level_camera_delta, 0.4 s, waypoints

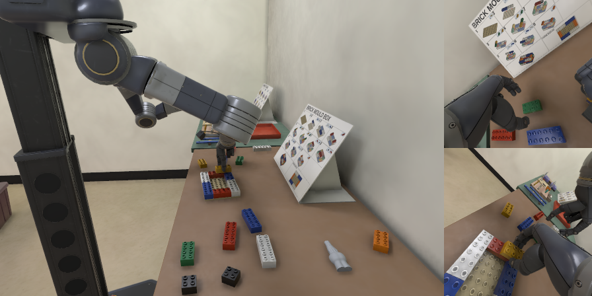R -11 413 987, 1 100 3, -16 -3 99, 25, tips 15 25 124, 23 65 125, 7 65 125, -10 43 56, -22 42 51. L 58 358 1139, 0 100 0, -100 0 -4, 58, tips 15 -10 124, 23 -83 125, 6 -83 125, -10 -40 66, -21 -39 59. Base. Camera 465, -1 32 95, 100 3 0

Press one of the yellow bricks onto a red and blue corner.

R500504499500500500485t504535486i498482493m498482492r500500500l500500500 L500500500500500500499t500500500i500500500m500500500r500500500l500500499 B500500500
